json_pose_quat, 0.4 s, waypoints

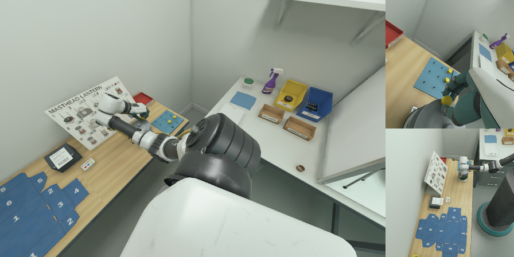R 480 -428 973, 0 0 -100, -34 -94 0, 12, tips 14 33 124, 24 60 125, 6 60 124, -10 43 56, -22 42 51. Base. Head -69 54. Camera 19 -71 1553, 21 -55 -81, -93 -37 0
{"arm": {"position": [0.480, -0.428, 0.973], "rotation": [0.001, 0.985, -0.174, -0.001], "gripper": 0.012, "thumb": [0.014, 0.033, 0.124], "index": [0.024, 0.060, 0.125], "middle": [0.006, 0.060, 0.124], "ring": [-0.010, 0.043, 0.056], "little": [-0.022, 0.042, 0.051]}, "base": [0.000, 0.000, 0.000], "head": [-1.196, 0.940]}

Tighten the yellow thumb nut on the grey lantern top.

{"arm": {"position": [0.479, -0.428, 0.973], "rotation": [0.003, 0.984, -0.177, -0.002], "gripper": 0.000, "thumb": [0.019, 0.047, 0.120], "index": [0.022, 0.052, 0.122], "middle": [0.006, 0.057, 0.123], "little": [-0.021, 0.041, 0.051]}, "head": [-1.195, 0.940]}
